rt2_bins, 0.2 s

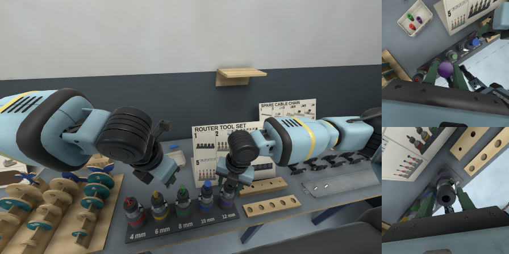R 333 -202 146, 0 0 -100, -57 -82 0, 54. L 332 14 275, 23 -21 -95, -72 -70 -2, 33. Base. Head -10 35. Camera 104 -16 605, 80 -15 -58, -18 -98 0

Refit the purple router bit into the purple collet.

0 128 128 128 128 127 213 130 128 128 128 128 128 128 254 128 128 128 128 128
